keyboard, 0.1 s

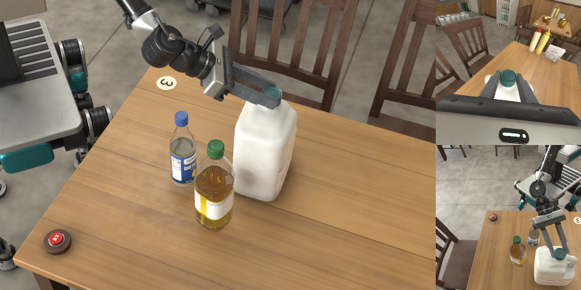R 136 920 937, 86 52 3, 3 0 -100, 46. Camera 1205, 1 76 65, 100 -2 0

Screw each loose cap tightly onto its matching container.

> f1 e3 x10
